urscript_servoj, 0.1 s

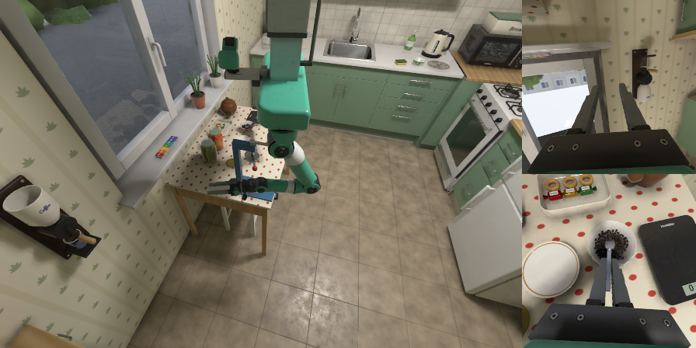R joints 77 8 90 -153 73 -47, 198 -574 77, 52 -30 -80, -52 -85 -2, 8. L joints 6 -38 136 5 -14 -5, 318 228 285, 99 8 -10, -8 100 0, 38. Torso joints 324. Base. Camera 27 908 1174, 5 -66 -75, -100 -7 0
servoj([1.3368, 0.1322, 1.5714, -2.6676, 1.2662, -0.8275]) # right
rq_move(230) # right
servoj([0.1071, -0.6615, 2.3732, 0.0940, -0.2433, -0.0926]) # left
rq_move(135) # left
set_torso([0.324])
set_base([0.000, 0.000, 0.0000])

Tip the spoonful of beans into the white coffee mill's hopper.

servoj([1.3886, 0.1243, 1.6270, -2.6449, 1.3284, -0.8520]) # right
rq_move(255) # right
servoj([0.1035, -0.6613, 2.3728, 0.0829, -0.2428, -0.0813]) # left
